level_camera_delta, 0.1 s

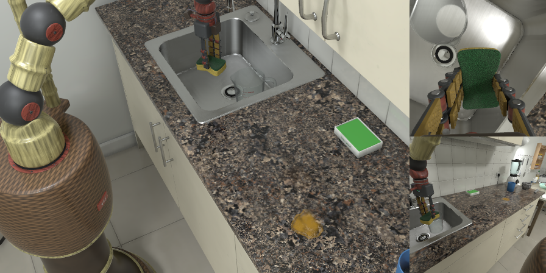R -85 1271 1628, 0 100 -1, -55 -1 -83, 44. Camera 2252, -6 71 70, 100 8 0

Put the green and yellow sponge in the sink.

R481534540501507499497
